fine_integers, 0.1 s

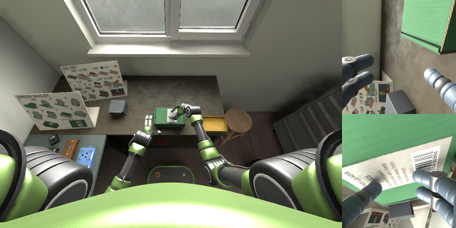R 544 -7 840, 4 62 -78, -98 17 8, 38, tips 0 -29 145, 12 24 146, -12 27 147. L 455 142 902, 90 -1 -44, -44 0 -90, 60, tips 0 39 146, 12 -38 147, -12 -38 146. Base. Head 0 62. Camera 95 1 1689, 47 0 -88, 0 -100 0
54419,-739,83977,-16535,20129,6568,3770,0,-2918,14511,1152,2414,14566,-1151,2710,14670,45501,14209,90172,-15296,15417,-9707,5967,0,3905,14571,1152,-3761,14673,-1151,-3783,14645,0,0,0,-8,10819

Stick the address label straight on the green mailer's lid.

54220,-813,83522,-17199,19584,6457,9768,0,-6397,14161,1152,6223,14368,-1151,4785,14676,45516,14195,90165,-15298,15415,-9708,6003,0,3934,14573,1151,-3792,14674,-1152,-3784,14625,8,-6,0,0,10819
